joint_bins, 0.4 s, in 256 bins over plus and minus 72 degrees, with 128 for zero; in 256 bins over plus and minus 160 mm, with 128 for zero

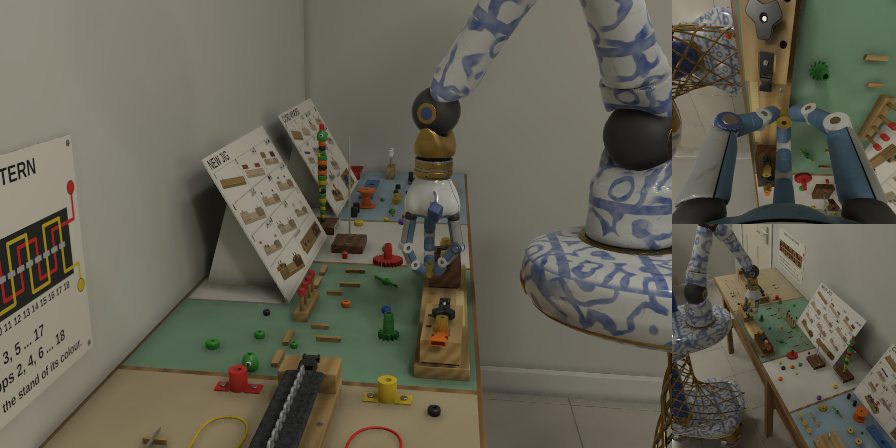R joints -50 24 -46 135 33 31 3, 378 49 114, 1 -1 -100, 90 -43 1, 12, tips 0 -14 145, 13 7 145, -12 6 145. Torso joints 566. Base. Camera 349 1173 503, 15 -95 -27, -99 -16 -1

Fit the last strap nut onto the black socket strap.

113 124 130 131 122 127 134 0 128 128 128 128 128 128 128 128 128 129 128 128 128
